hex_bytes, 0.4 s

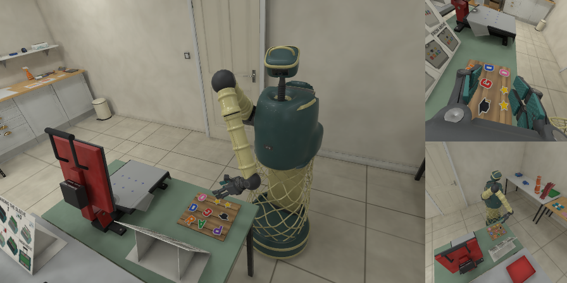R -55 909 898, -68 60 41, 52 0 85, 66. Base. Camera 1149, -6 55 83, 99 11 0

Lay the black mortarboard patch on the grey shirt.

55280C9ED76680E87469F800800800
